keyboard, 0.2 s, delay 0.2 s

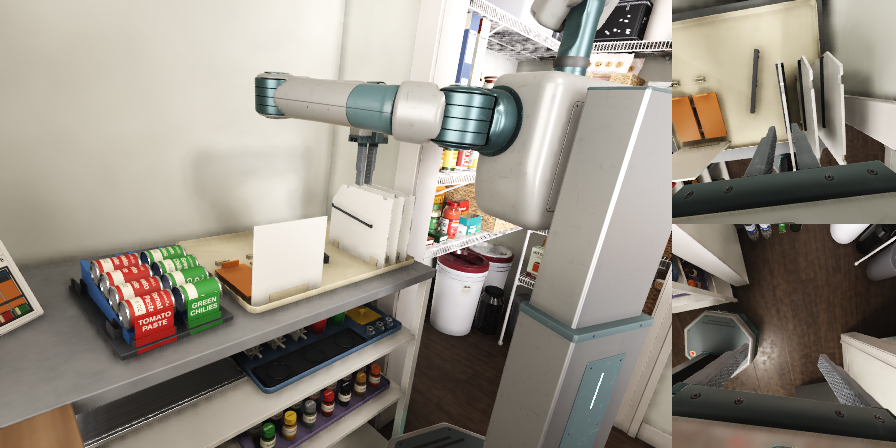R 836 325 1230, 0 100 0, 92 0 39, 128. L 108 206 1174, 0 100 0, 74 0 67, 28. Base. Camera 467, 3 29 96, 100 -10 0

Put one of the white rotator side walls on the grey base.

-
